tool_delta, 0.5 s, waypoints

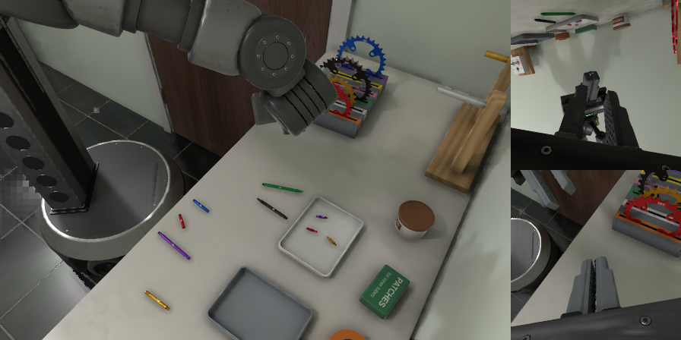R 38 456 510, -2 71 70, 99 -9 12, 4. L -8 458 620, 49 17 -86, 82 -42 38, 20. Camera 594, -2 78 63, 100 3 0

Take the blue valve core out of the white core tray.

R559476543502535448497 L500500500
